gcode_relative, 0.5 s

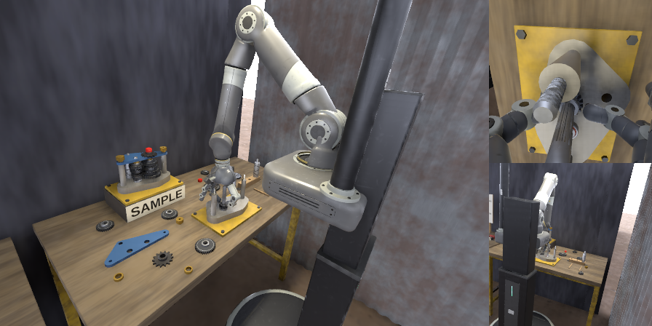R 392 62 67, -9 -1 -100, 100 1 -9, 32, tips 0 -30 158, 30 106 171, 0 26 160, -30 106 171. Base. Camera -159 665 589, 56 -74 -37, -77 -63 9

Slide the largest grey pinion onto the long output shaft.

G91 G1 X0.5 Y-6.3 Z33.8 A0.0 B0.0 C1.5 S33.9
M100 (index) 0.0 7.4 -6.0
M100 (ring) 0.0 7.1 -6.0
